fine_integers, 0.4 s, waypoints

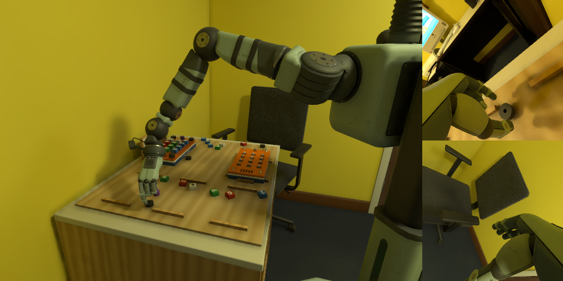R 460 -248 245, 0 0 -100, 100 -10 0, 81, tips 13 -10 103, 18 89 104, 3 90 105, -11 90 102. L 193 626 44, 1 1 -100, 96 -27 1, 25, tips 12 -14 105, 13 -66 106, 5 -37 62, -8 -34 55. Base. Camera -449 585 433, 92 -21 -33, -23 -97 0
45963,-24759,24520,-23268,-21094,-16,8060,1253,-1035,10329,1775,8899,10427,330,8963,10528,-1055,8991,10218,19271,62608,4382,25068,18929,287,2495,1210,-1374,10484,1258,-6579,10553,530,-3679,6247,-829,-3355,5508,0,0,0

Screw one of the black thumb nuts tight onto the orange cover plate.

45968,-24750,24516,-23269,-21094,-18,8060,1251,-1032,10330,1776,8897,10428,329,8961,10529,-1056,8988,10219,19197,62597,3446,25037,18972,283,1954,1230,-1599,10473,1284,-5878,10537,531,-3579,6247,-829,-3355,5608,9,-24,1
